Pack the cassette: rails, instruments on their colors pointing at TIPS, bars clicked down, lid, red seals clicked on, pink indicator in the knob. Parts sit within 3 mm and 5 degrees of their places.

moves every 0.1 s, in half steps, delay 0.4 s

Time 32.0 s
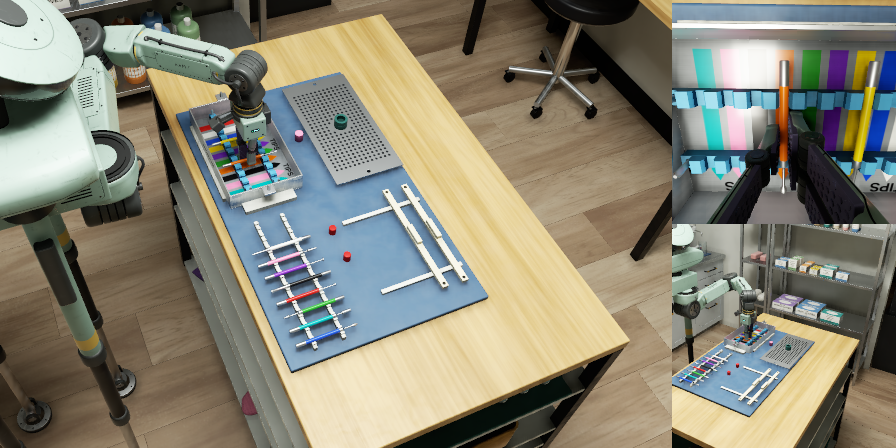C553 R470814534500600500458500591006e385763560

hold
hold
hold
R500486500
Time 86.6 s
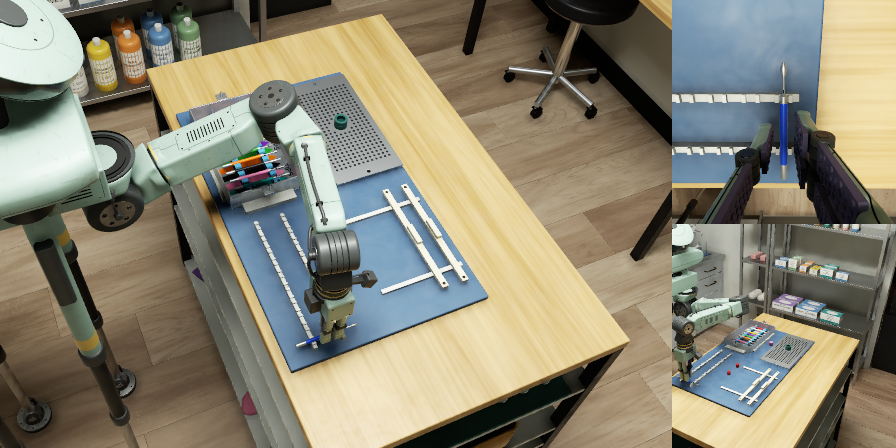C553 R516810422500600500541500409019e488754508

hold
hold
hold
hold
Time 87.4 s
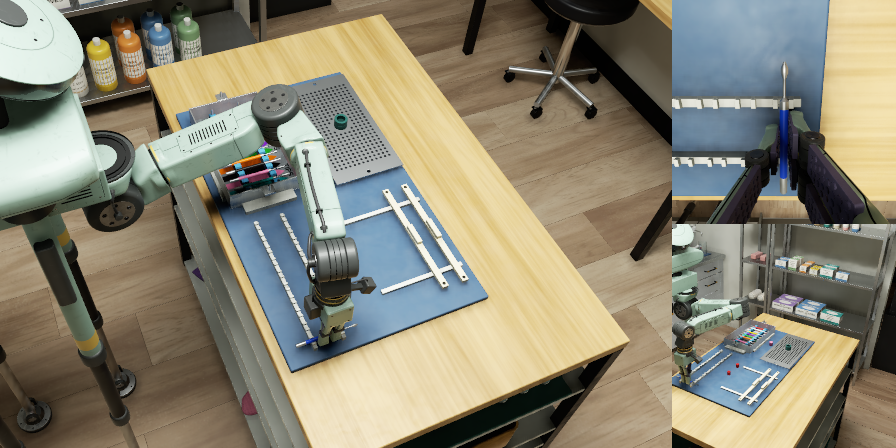C553 R516814422500600500541500409006e489756508

R473438567e460470558
R463454589e449484577
R458472600e443496587
R456482606e434500588
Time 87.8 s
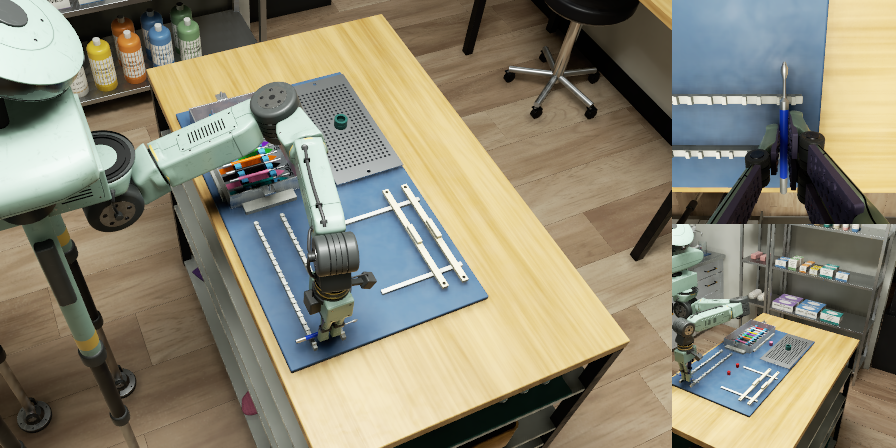C553 R514805426500600500541500409006e486752511

R457490604e431510586
R455496607e424518586
R455500607e419524582
R455500607e410522577
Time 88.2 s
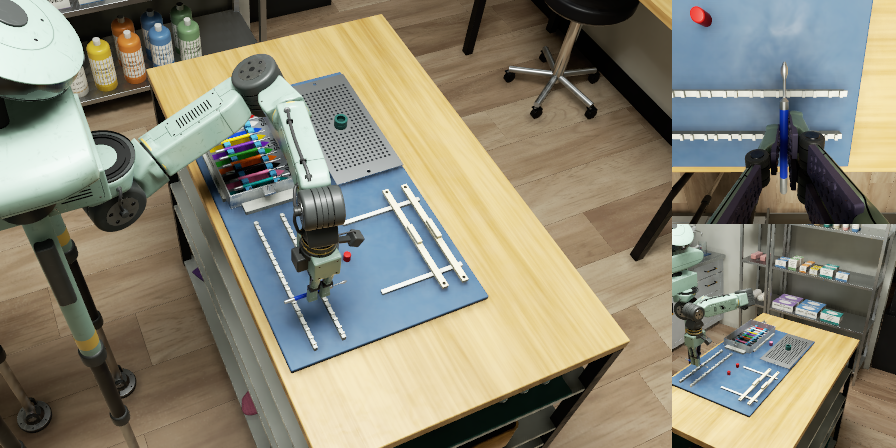C553 R507799443501600500541499409006e474750529

R456500606e403520569
R455500607e386500562
R457502609e378500557
R456500606502498501500e378496542
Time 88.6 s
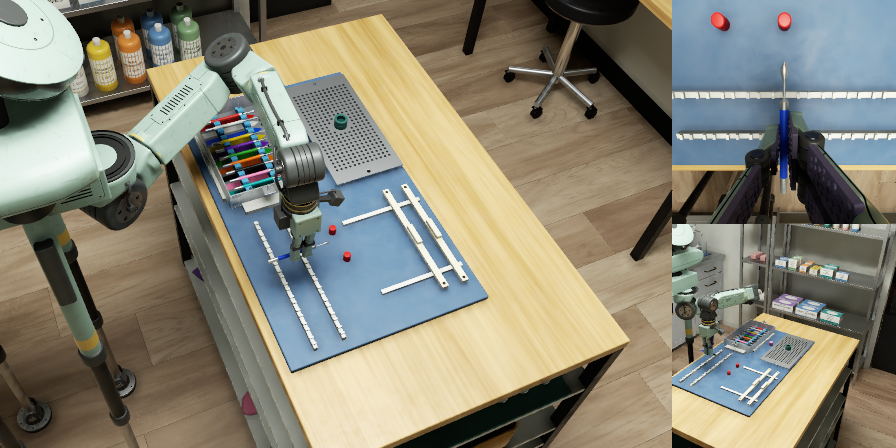C553 R498798464501600500541499409006e457754546

R457502604e378498532
R457500604e378504525
R456500606e377498512
R457500604e380498505
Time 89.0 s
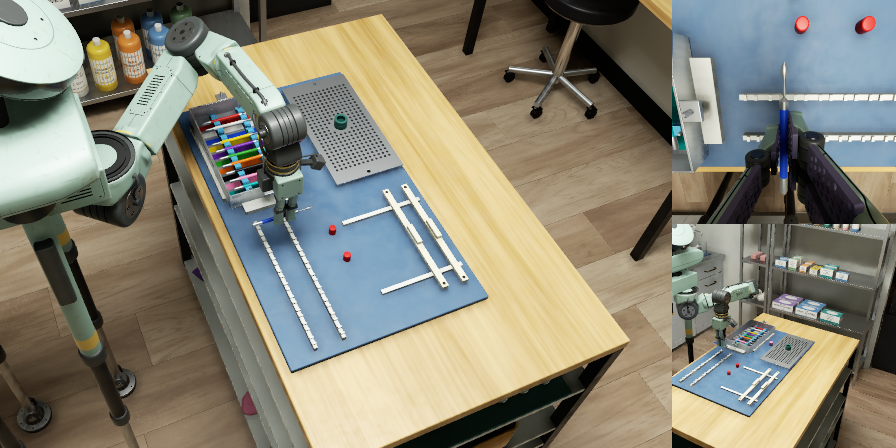C553 R488798489501600500542500409006e432755558

R456500606e381488493
R457500604e393500489
R456502606e400498482
R456506606e410498479
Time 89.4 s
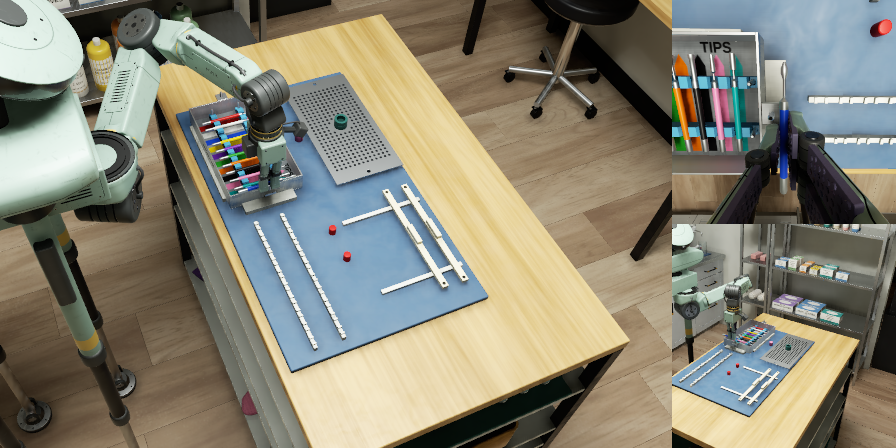C553 R480798508500600500542500409006e407755561

R457512604e423508481
R458520602e436528487
R460536596e448540491
R465548585e459542493
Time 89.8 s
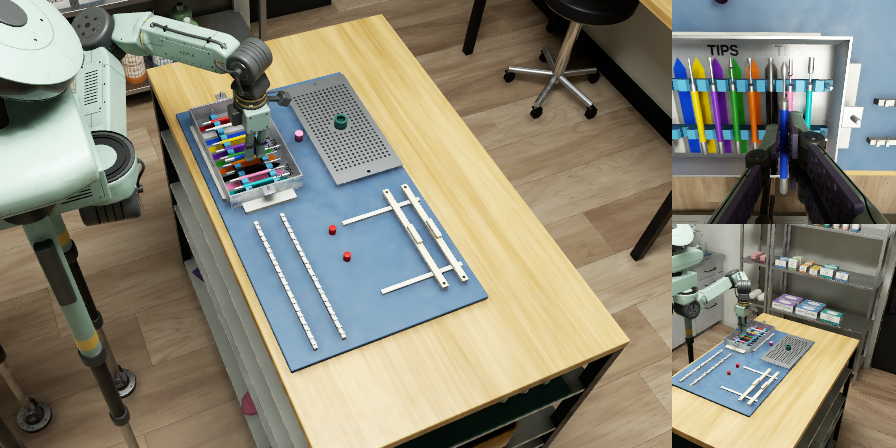C553 R471798529500600500542500409006e385755558

R476554556e473538496
R489550526e487526498
R497540508
R501526503500500500500
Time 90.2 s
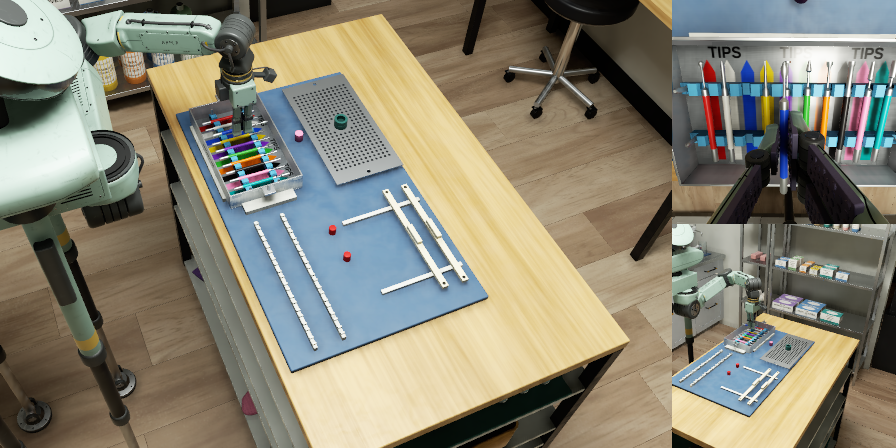C553 R462805552500600500542500409006e373762556

R500512500
R501506498
hold
hold
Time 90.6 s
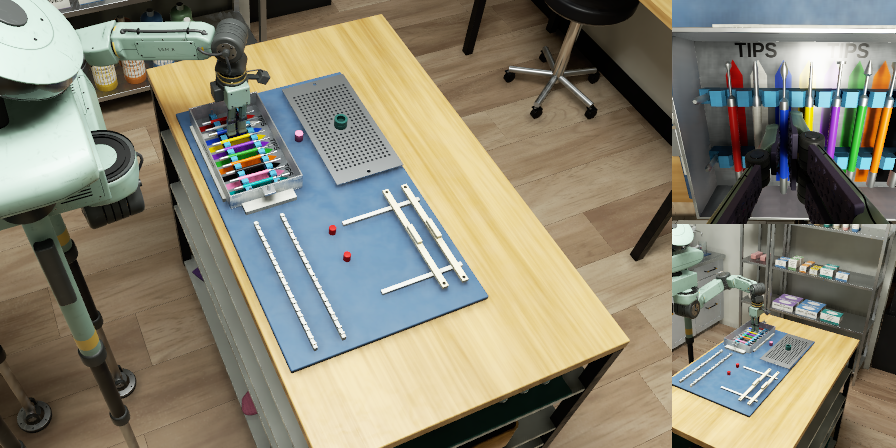C553 R460813555500600501542500409006e371767556

R501502498500500500510
R500502500500500500505
hold
hold
